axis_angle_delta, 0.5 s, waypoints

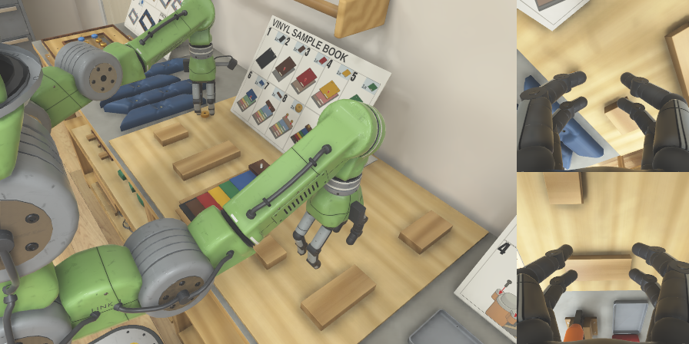R 492 -230 883, 0 0 -100, 100 2 0, 71, tips 18 -43 147, 18 43 147, -18 43 146, -18 -43 146. L 567 334 861, 0 -1 -100, -55 -84 1, 40, tips 18 28 146, 18 -28 146, -18 -28 146, -18 28 146. Base. Camera 120 -510 1447, 45 60 -66, 81 -59 2

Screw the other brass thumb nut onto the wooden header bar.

right position: 0.0 0.0 0.1; gripper: 7.1; thumb: 0.0 0.0 0.0; index: 0.0 0.1 0.0; middle: 0.0 0.0 0.0; ring: 0.0 0.0 0.0
left position: 0.3 4.6 -1.9; rotation: 0.02 0.00 1.00 38.0; gripper: 4.0; thumb: 0.0 0.0 0.0; index: 0.0 0.0 0.0; middle: 0.0 0.0 0.0; ring: 0.0 0.0 0.0
base: 0.0 0.0 0.0
